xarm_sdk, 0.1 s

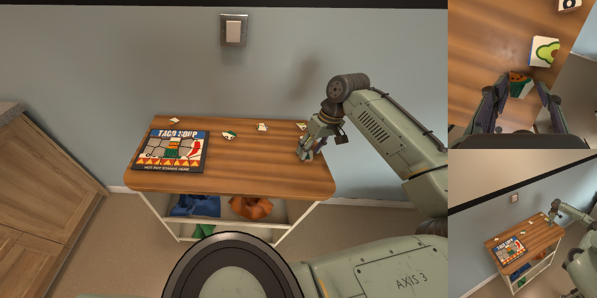R 671 -256 878, 0 1 -100, 36 -93 -1, 56. Base. Camera 234 9 1340, 66 8 -75, 12 -99 0
arm.set_servo_cartesian([670.9, -256.0, 877.7, -179.5, -0.1, 21.0])
arm.set_gripper_position(399)
base.move(0.0, 0.0, 0.0)

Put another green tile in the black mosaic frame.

arm.set_servo_cartesian([670.7, -256.0, 877.1, -179.6, -0.1, 21.0])
arm.set_gripper_position(307)
